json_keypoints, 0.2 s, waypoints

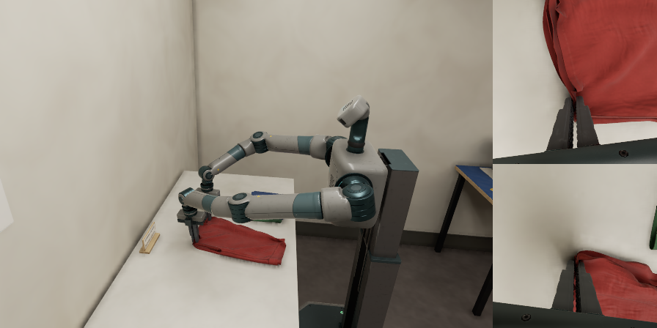R 709 -249 819, -4 12 -99, -99 16 6, 5. L 735 -55 820, -7 -9 -99, -99 16 6, 6. Base. Camera 374 1262 1869, 8 -90 -42, -99 -10 3
{"right": {"points": [714.3, -262.9, 938.5, 721.1, -251.0, 818.6, 696.8, -247.1, 820.2]}, "left": {"points": [743.4, -43.7, 939.6, 721.6, -52.8, 821.2, 747.4, -57.0, 819.7]}, "base": [0.0, 0.0, 0.000]}

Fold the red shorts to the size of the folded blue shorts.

{"right": {"points": [704.1, -262.1, 952.7, 712.3, -250.8, 832.9, 689.5, -247.5, 833.9]}, "left": {"points": [731.9, -42.8, 955.4, 712.9, -52.0, 836.5, 739.5, -55.9, 835.6]}, "base": [-0.1, 0.0, 0.000]}
